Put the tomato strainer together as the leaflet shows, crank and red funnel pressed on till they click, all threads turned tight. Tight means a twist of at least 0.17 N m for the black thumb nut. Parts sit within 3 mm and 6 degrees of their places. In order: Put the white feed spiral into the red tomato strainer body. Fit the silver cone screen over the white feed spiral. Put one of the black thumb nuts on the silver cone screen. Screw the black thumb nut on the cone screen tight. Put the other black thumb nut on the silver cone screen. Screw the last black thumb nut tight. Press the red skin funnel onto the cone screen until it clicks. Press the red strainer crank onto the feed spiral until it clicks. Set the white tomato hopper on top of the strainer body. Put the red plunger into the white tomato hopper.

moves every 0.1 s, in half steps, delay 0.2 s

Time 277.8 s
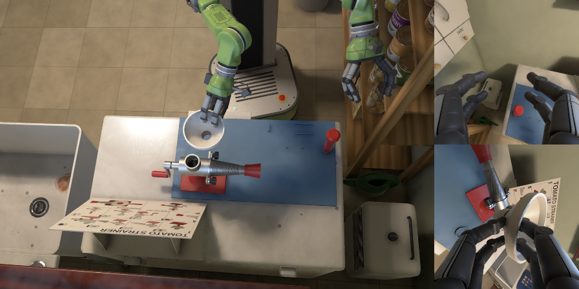C569 R465788375469568434472427438000t519495645i518508646m482506646r482493646e459776482 L575756378515558420402500482064t519540647i518460647m482460646r482540647e554765490

R447518459498492501500
R468526477
R486530493497498500500
R497522503t499526483i501461472r501538471
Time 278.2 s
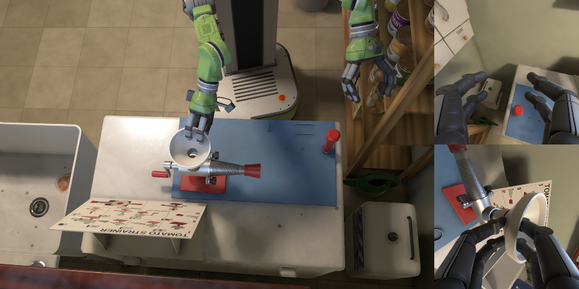C569 R454786361473568432477427436000t519495645i518508646m482506646r482493646e457774473 L574756377515558420402500482064t519540647i518460647m482460646r482540647e554765490

hold
hold
hold
R498504504
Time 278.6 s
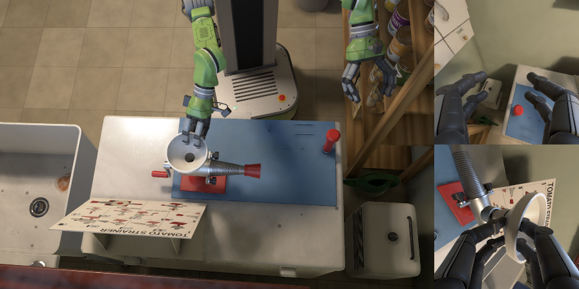C569 R453790360474568431478426436000t519495645i518508646m482506646r482493646e456776474 L575756378515558420402500482064t519540647i518460647m482460646r482540647e554765490

R497504505498500501500
R498506504
R500510503
R500512503
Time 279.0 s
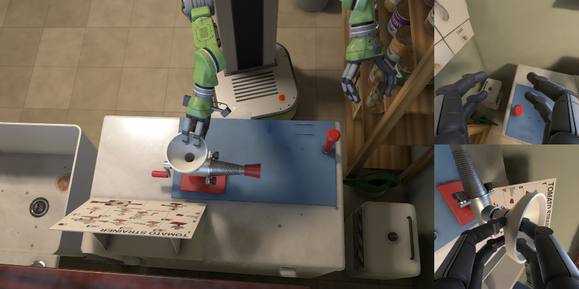C569 R452791360473567431478426436000t519495645i518508646m482506646r482493646e456776475 L574756377515558420402500482064t519540647i518460647m482460646r482540647e554765490

R500512503
R500510503
R500510503
R500508503
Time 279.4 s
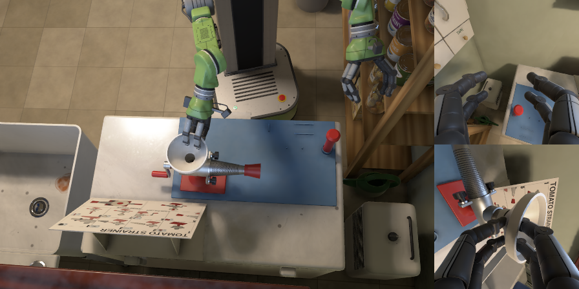C569 R452793360473567431478426437000t519495645i518508646m482506646r482493646e456777476 L575756378515558420402500482064t519540647i518460647m482460646r482540647e554765490

hold
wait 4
R500498503
hold
hold
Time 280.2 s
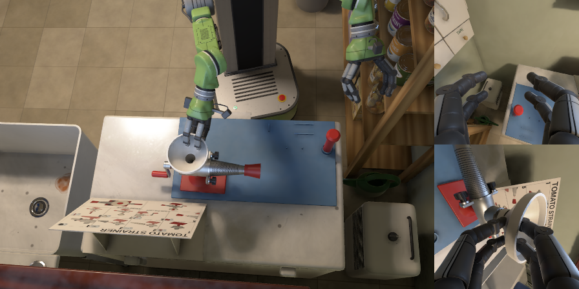C569 R452795361473567431478426437000t519495645i518508646m482506646r482493646e456777476 L575756378515558420402500482064t519540647i518460647m482460646r482540647e554765490

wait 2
R500508503
R500514503
R498518501
R498518501i501461471m501459468r501538470
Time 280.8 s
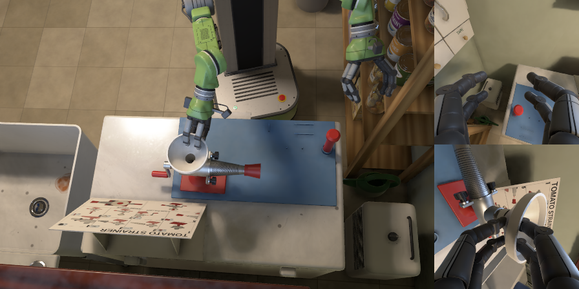C569 R452795361473567431478426437000t519495645i518508646m482506646r482493646e456777476 L575756378515558420402500482064t519540647i518460647m482460646r482540647e554765490

hold
hold
hold
hold
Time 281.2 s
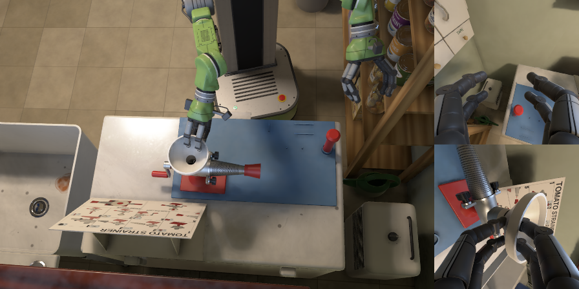C569 R452798361473567431478426437000t519495645i518508646m482506646r482493646e456778477 L575756378515558420402500482064t519540647i518460647m482460646r482540647e554765490

hold
Rt499514493i501478488m501476487r501522488 L493524501500498500500
Rt500499500i500499500m500499500r500501500 L489550499500496503500
Ri500501500m500501500r500499500 L483574499501494504500
R498504501t500499500i500501500m500501500r500499500 L477588501501492504500
Rt500499499i500501499m500501499r500499499 L470604505501492502500
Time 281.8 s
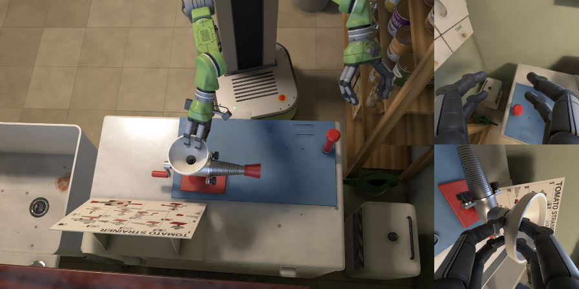C569 R452798361473567431478426437000t519493646i518508646m482507647r482492646e456778477 L573761377516558420402499480064t519540647i518460647m482460646r482540647e553767491

Rt500498499i500502499m500502499r500498499 L468616509501492502500
Rt500490500i500509500m500510499r500491500 L465622517500494500500
Rt500485501i500516500m500518499r500486500 L464620525499496498500
Rt500487501i500513501m500516500r500487501 L465608532
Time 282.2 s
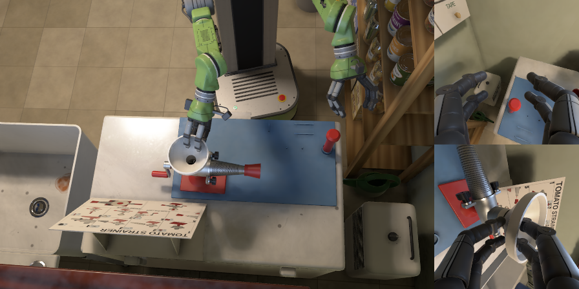C569 R452798361473567431478426437004t519491645i518511646m482509647r482490646e455778477 L568781378519559422403497475064t519540647i518460647m482460646r482540647e550774498

R502496506i500507501m500509501 L469596534499500498500
R507484518t500497500m500502500 L473582533497500497500
R510470533r500498500 L478566529497502497500
R504458549499504496500m500499500 L482546523
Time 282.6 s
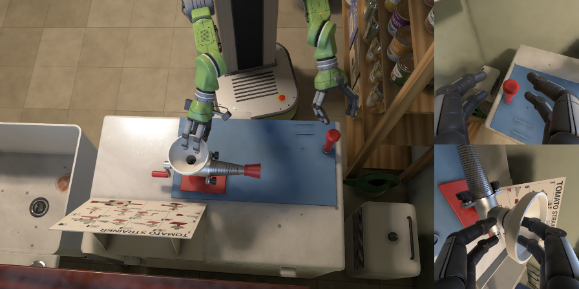C569 R452798361473567431478426437032t519476646i518525647m482526646r482477646e456778477 L561804383521559422404498473064t519540647i518460647m482460646r482540647e548781508

R487454553497508490500 L489534517
R444468539492518478500 L493518511
R401490519487530466500
R382502506485536460500
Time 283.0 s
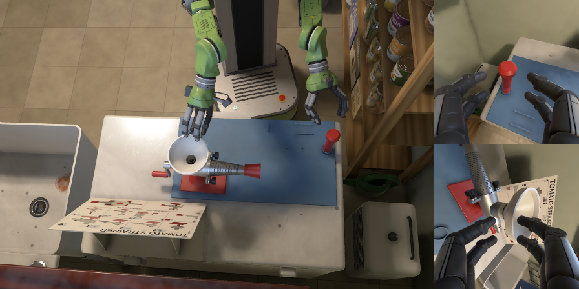C569 R453790369474567430474426438034t519475646i518525647m482525646r482475647e455777483 L557815388521558421404499474064t519540647i518460647m482460646r482540647e548784514

R385506500485536460500
R396506501483536462500 L500502500500500497500
R408504502483536462500
R419504500483534462500 L501500502500500500500
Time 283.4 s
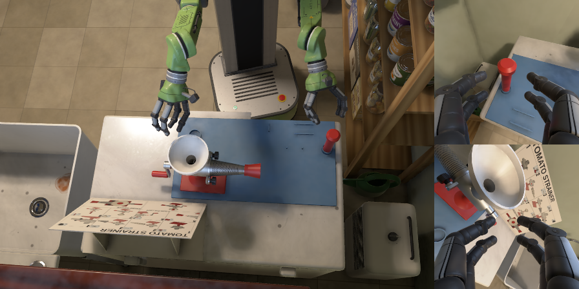C569 R431789371476567430442432455034t519475646i518525647m482525646r482475647e450778486 L557816388521558421404499474064t519540647i518460647m482460646r482540647e548784515

R429504497482534463500
R442506494482536463500
R454506492482536463500 L498502501
R467504492479536463500
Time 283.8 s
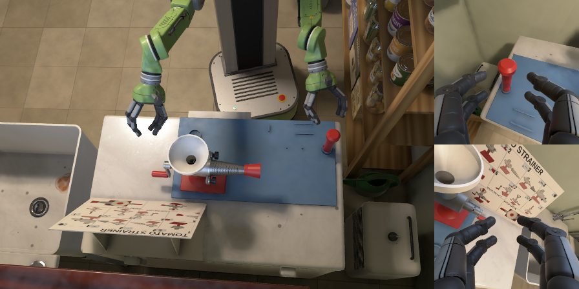C569 R413789371477565428417448480034t519475646i518525647m482525646r482475647e447777485 L557816388521557421404500474064t519540647i518460647m482460646r482540647e548784515

R477504491479534463500
R485504489482532466500
R491504489483528470500
R498504491484524474500
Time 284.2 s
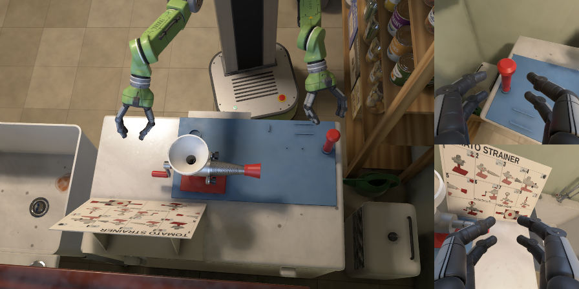C569 R405790368475561425404473509034t519475646i518525647m482525646r482475647e445778484 L557816388521558421404500474064t519540647i518460647m482460646r482540647e548784515

R498504494488520479500
R499502496493514485500
R500502497494510490500
hold
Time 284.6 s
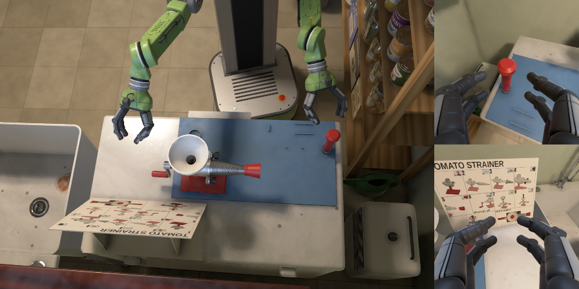C569 R404791366473558423404494529034t519475646i518525647m482525646r482475647e445778483 L557816388521558421404500474064t519540647i518460647m482460646r482540647e548784515

R498502501499502498500
R498500501
hold
L502502499
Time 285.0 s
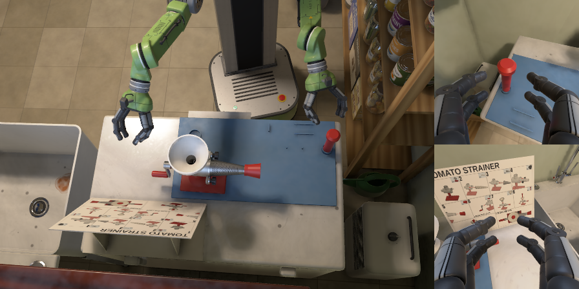C569 R404791365473558423406500533034t519475646i518525647m482525646r482475647e445778483 L557816388521557421404500474064t519540647i518460647m482460646r482540647e548784515

L504510492
L506516482
L508520475
L508522472500502500500
L510522471
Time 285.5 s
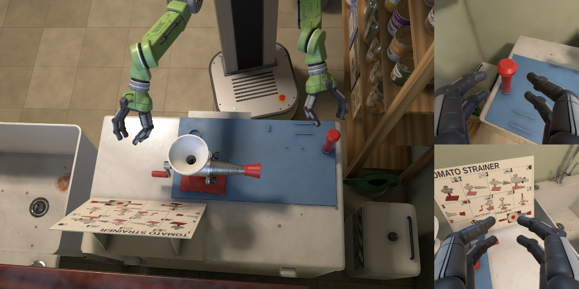C569 R404791366473557423406500533034t519475646i518525647m482525646r482475647e445778483 L557817386521557421404500474064t519540647i518460647m482460646r482540647e548784513

L509522474
L508518478
L504516483
L502510487
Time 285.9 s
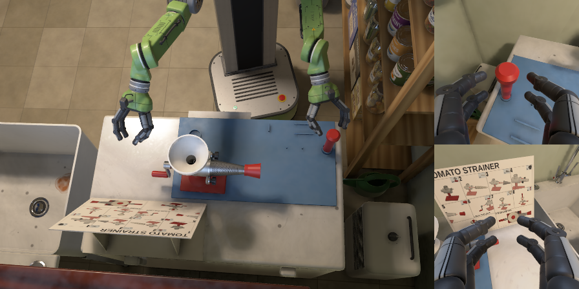C569 R404791365473558423406500533034t519475646i518525647m482525646r482475647e445778483 L559822380521558421403500475064t519540647i518460647m482460646r482540647e548785507

L502508493
hold
L501504502
hold
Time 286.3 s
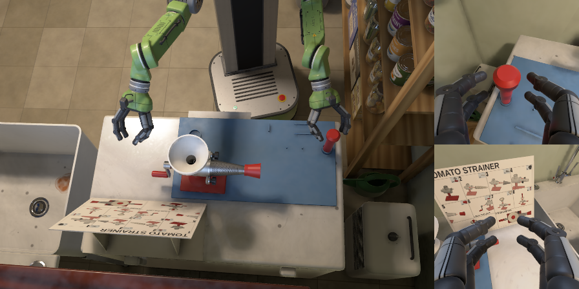C569 R404791365473558423406500533034t519475646i518525647m482525646r482475647e445778483 L560824377521557421403500475064t519540647i518460647m482460646r482540647e548785503

hold
Lt500497500i500503500m500503500r500497500
Lt500492500i500508500m500508500r500492500
Lt500488500i500512500m500512500r500488500
Lt500488500i500512500m500512500r500488500
Lt500497499i500505499m500505499r500495499
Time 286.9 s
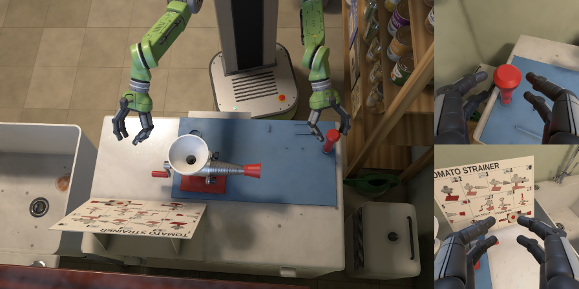C569 R404791365473558423406500533034t519475646i518525647m482525646r482475647e445778483 L560824377521558421403500475058t519537647i518463647m482463646r482537647e548785503

Lt500487496i500519495m500518495r500481495
Lt500476491i500534486m500532487r500467486
Lt500468487i500543479m500539481r500461480
Lt500471488i500540481m500524488r500476488
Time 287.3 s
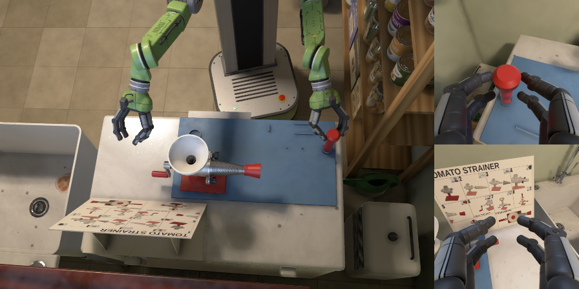C569 R404791365473558423406500533034t519475646i518525647m482525646r482475647e445778483 L560824377521558421403500475039t519528646i518472646m482476645r482524645e548785503

Lt500472490i500538484m500513495r500488495
Lt500477492i500532488m500507498r500493498
Lt500481494i500527491m500503500r500498500
Lt500486496i500522494m500498502r500502502
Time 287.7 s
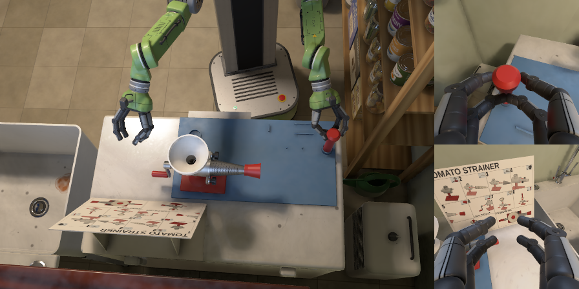C569 R404791365473558423406500533034t519475646i518525647m482525646r482475647e445778483 L560824377521558421403500475037t519525646i518473646m482494640r482505639e548785503

Lt500489498i500517496m500494503r500506503
Lt500492498i500513497m500491503r500509503
Lt500493499i500511498m500489504r500510503
Lt500494499i500509499m500490503r500509503
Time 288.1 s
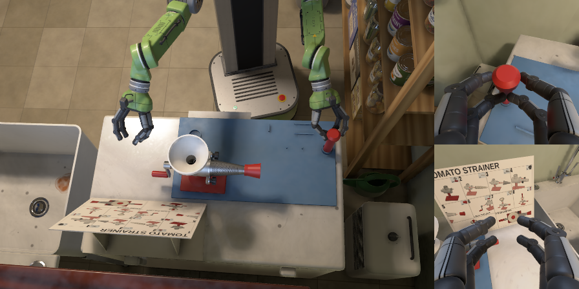C569 R404791365473558423406500533034t519475646i518525647m482525646r482475647e445778483 L560824377521558421403500475038t519526647i518472647m482492641r482509642e548785503

Lt500495499i500508499m500493502r500506502
L501500502m500497501
L501496502t500493498i500510498r500500499
L500490503t500492498i500512497m500502499r500498499
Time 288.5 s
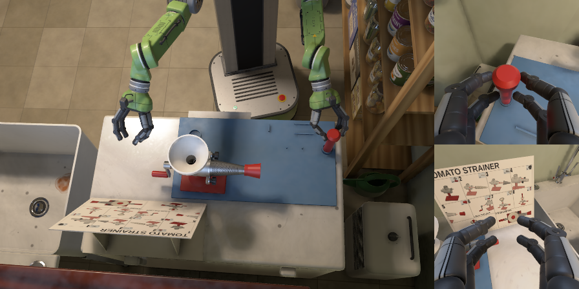C569 R404791365473558423406500533034t519475646i518525647m482525646r482475647e445778483 L560824377521557421403500475039t519527647i518472647m482480645r482519645e548785503

L498480501i500513497m500504499r500497499
L498474501t500491497i500514496m500504498r500496499
L501470502m500503499
L501474502t500491498i500513497m500501500r500499500
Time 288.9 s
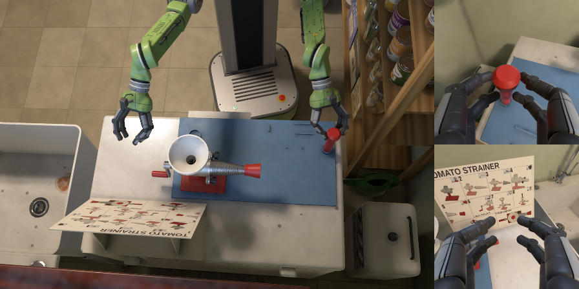C569 R404791365473558423406500533034t519475646i518525647m482525646r482475647e445778483 L560821377521558421403500475039t519527647i518472647m482482645r482518644e548785503

L501484502i500513497m500501500r500499500
hold
hold
Lt500492498i500512498m500499501r500502501
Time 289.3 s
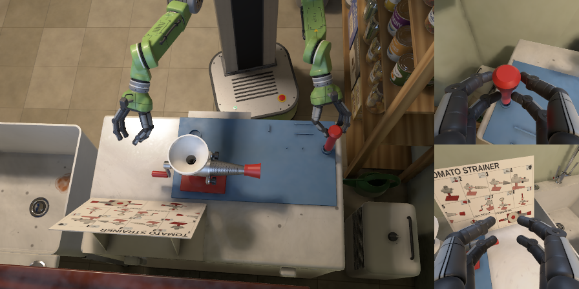C569 R404791365473558423406500533034t519475646i518525647m482525646r482475647e445778483 L560817377521557421403500475038t519527647i518472647m482484644r482515644e548783503

L498498501t500493498i500509498m500496501r500504501
L489478499t500494498i500508498m500495501r500505501
L476456497500504500500t500495499r500504501
L458440494500508500500t500494498i500510497m500499500r500501500
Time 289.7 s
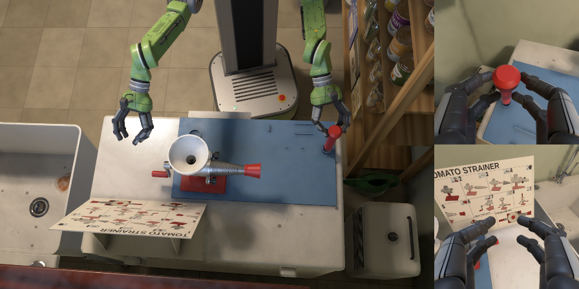C569 R404791365473558423406500533034t519475646i518525647m482525646r482475647e445778483 L560816377521558421403500475039t519527647i518472647m482482645r482517645e548783503

L441434489500510500500t500491498i500515497m500505499r500495499
L419430485500512500500t500488496i500518495m500509497r500491497
L402430480500516500500t500486496i500519495m500509497r500491497
L393432478500518500500t500488497i500517496m500504499r500496499
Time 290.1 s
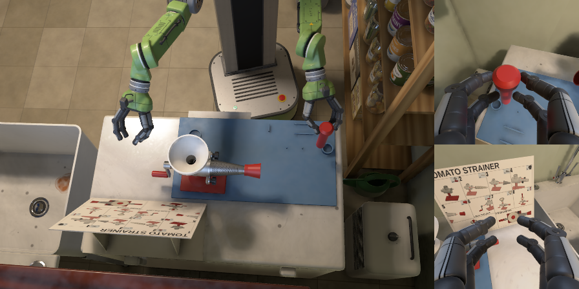C569 R404791365472558423406500533034t519475646i518525647m482525646r482475647e445778483 L550803375516557420402500480038t519527647i518472647m482482645r482517645e547781501

L390434478500518500500t500490498i500515496m500499501r500501501
L388434479500518500500t500492498i500512497m500495502r500505502
L390436478501518502500t500493499i500510498m500493502r500507502
L391436479501518502500t500494499i500508498m500493502r500507502
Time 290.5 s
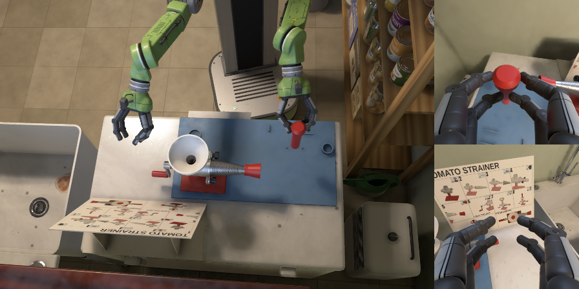C569 R404791365472558423406500533034t519475646i518525647m482525646r482475647e445778483 L527789370507557418400501492038t519527647i518472647m482487643r482512643e542776493

L388434479500520500500t500495499i500507499m500494502r500506502
L390436481500520500500i500506499m500496501r500504501
L391436479501518502500
L391436479500518503500i500508498m500500499r500500499
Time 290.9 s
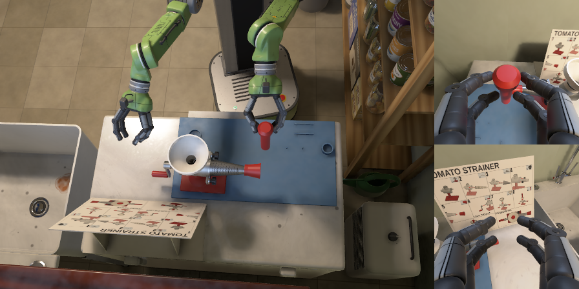C569 R404791365472558423406500534034t519475646i518525647m482525646r482475647e445778483 L500774364495558419400501507039t519527647i518472647m482479646r482520646e532766481

L388434479498520501500t500493498i500510497m500503499r500498499
L390438481500520500500t500492498i500512497m500504499r500496499
L391436479500518500500t500490497i500514496m500506498r500494498
L390442478498518501500i500515496
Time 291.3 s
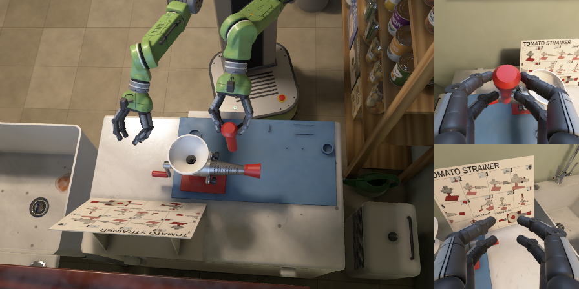C569 R403791365472558423406500534034t519475646i518525647m482525646r482475647e445778483 L479762359486558420402501518039t519527647i518472647m482480645r482520645e524758473

L391456479498520501500i500513497m500502500r500498500
L411502484498516501500t500492498i500512497m500499501r500501501
L438550489498512501500i500511497m500498501r500502501
L471576496t500493499i500510498m500497501r500503501
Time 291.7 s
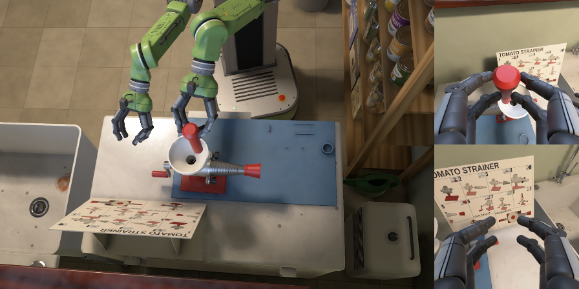C569 R403791365472558423406500534034t519475646i518525647m482525646r482475647e445778483 L455751354476558423405501531038t519526647i518472647m482484644r482515644e512744464

L496572501t500494499i500509499m500496501r500504501
L505560503t500495499i500508499
L505544503i500507499m500497501r500503501
L503520500t500496499m500497501r500503501
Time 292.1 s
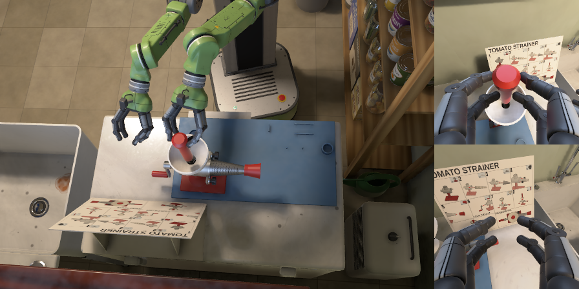C569 R403791365473558423406500533034t519475646i518525647m482525646r482475647e445778483 L449767353473558423406501534039t519527647i518471647m482481645r482519645e510747463

L501508502
Lr500501500
Lt500495498i500508498m500501499r500499499
Lt500494498i500510497m500502499r500498499
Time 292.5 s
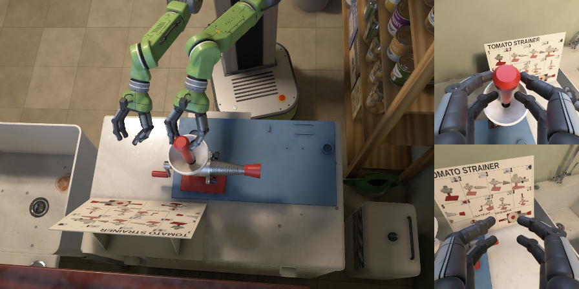C569 R403791365473558423406500533034t519475646i518525647m482525646r482475647e445778483 L449769353472558423406501534039t519527647i518471647m482478646r482522646e510748463

Lt500493498i500511497m500503499r500497499
L504500505t500489497i500515496m500507498r500493498
L504500505t500486496i500519495m500511497r500489497
L505500503m500508497r500492497
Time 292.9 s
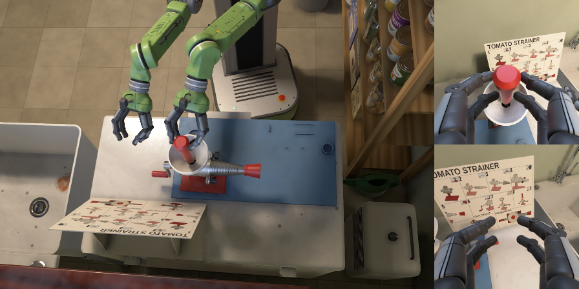C569 R403791365473558423406500533034t519475646i518525647m482525646r482475647e445778483 L449769353472558423406500534039t519527647i518472647m482480645r482519645e510748463

Lt500489497i500517495m500503499r500497499
L503498503t500491498i500513497m500496502r500504502
Lt500493499i500510498m500493503r500507503
Lt500495499i500508499m500491503r500509503
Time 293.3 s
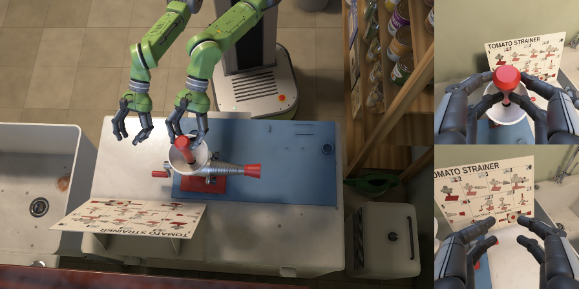C569 R403791365473558423406500533034t519475646i518525647m482525646r482475647e445778483 L450769353472558423406500534038t519526647i518472647m482489643r482511642e510749464

L501500504503500500500t500495499i500506499r500507502
L500506506t500496499m500495501r500505501
L501516504i500506499
L501528504t500495499i500507498m500499500r500501500
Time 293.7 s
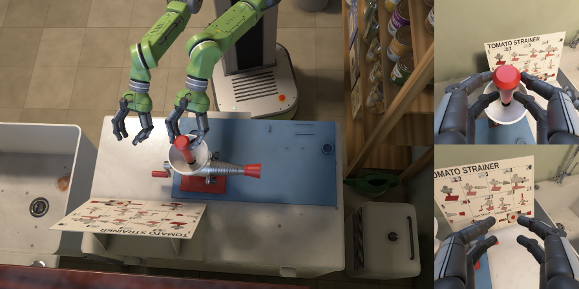C569 R403791365473558423406500533034t519475646i518525647m482525646r482475647e445778483 L449769354472559424406500534039t519527647i518472647m482480646r482520646e510748463

L503528503t500493498i500510497m500503499r500497499
L503528503t500491497i500512496m500505498r500495498
L503528503i500513497m500505498r500494498
L503522503m500504499
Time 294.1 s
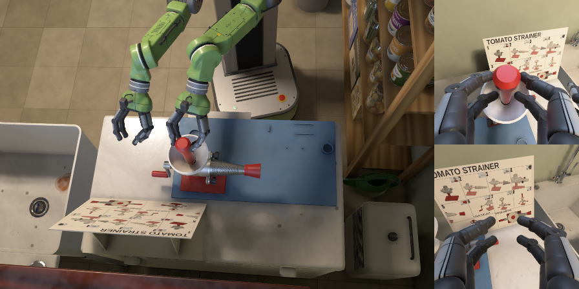C569 R403791365473558423406500533034t519475646i518525647m482525646r482475647e445778483 L449774354472559424406500534039t519527647i518472647m482480645r482520646e510750464

Lt500490497i500515496m500504499r500496499
L503502503
hold
Lt500491498i501514497m500499500r500501500
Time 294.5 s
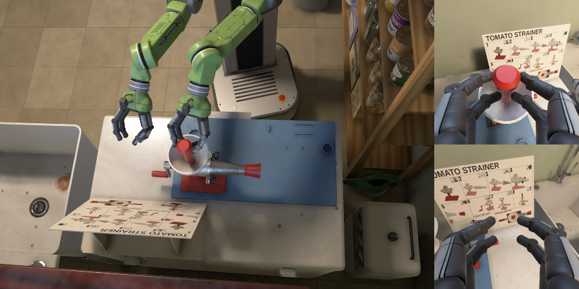C569 R403791365473558423406500533034t519475646i518525647m482525646r482475647e445778483 L449778354472559424406500534038t519526647i518472647m482485644r482515644e511752464

L501506502t500493498i501512497m500497501r500503501
L501518502i501511497m500496501r500504501
L503526503i501510498
L501530504500502497500t500492498i501512497m500500501r500501500
L501530504t500489497i501515496m500504499r500496499
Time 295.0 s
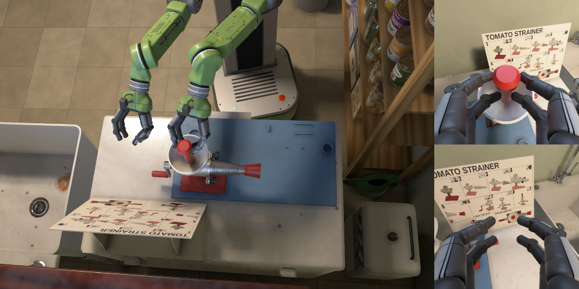C569 R403791365473558423406500533034t519475646i518525647m482525646r482475647e445778483 L449780354472559424406500534038t519527647i518472647m482484644r482516644e511752464

L500526503i501517495m500506498r500495498
L503518503i501516496m500504498r500496499
L503510503t500490498i501515497m500501500r500499500
L503508503t500491498i501513497m500497501r500502501
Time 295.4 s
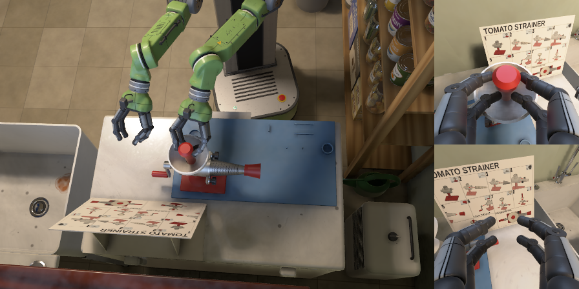C569 R403791365473558423406500533034t519475646i518525647m482525646r482475647e445778483 L449786354473560425406501535038t519526647i518472647m482486644r482514644e511754464

Lt500492498i501512497m500496501r500504501
Lt500494499i501510498m500495502r500505502
Li501508499m500495502r500505502
Li501508498m500496501
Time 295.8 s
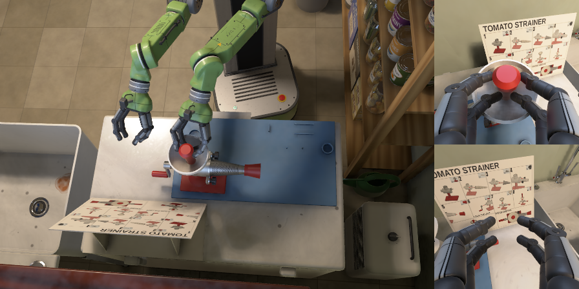C569 R403791365473558423406500533034t519475646i518525647m482525646r482475647e445778483 L449787354473559424406501535038t519526647i518472647m482485644r482515644e511755464

Lt500497499i500504499m500499500r500500499
Lt500500499i500501500m500503499r500498499
Lt500501500i500499500m500502499r500499499
Lt500502500i500499500m500500499r500501500
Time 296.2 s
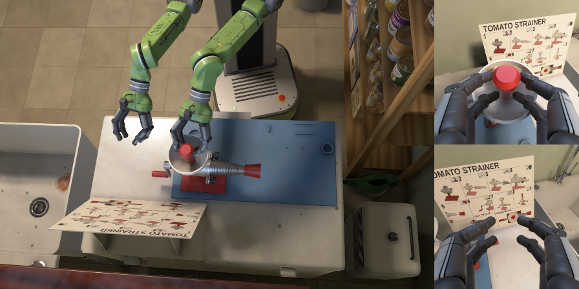C569 R403791365473558423406500533034t519475646i518525647m482525646r482475647e445778483 L449787354473559424406501535039t519527647i518471647m482480645r482519645e511755464

Lt500502500i500498500m500498500r500502500
Lt500503500i500498500m500497500r500503500
Lt500507499i500493499m500487501r500513501
Lt500512500i500488500m500481502r500519502
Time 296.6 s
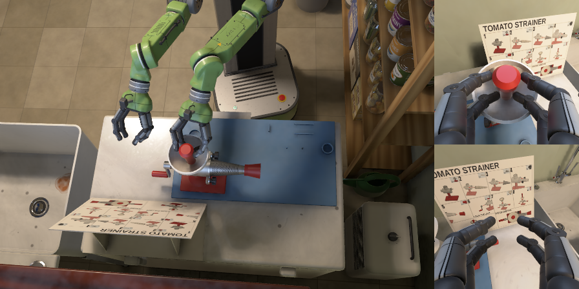C569 R403791365473558423406500533034t519475646i518525647m482525646r482475647e445778483 L449787354473560424406501535044t519529647i518469647m482481644r482519645e511755464

Lt500509500i500490500m500481502r500521502
Li500495500m500485501r500518501
Lm500487501r500515500
Lm500490500r500511500
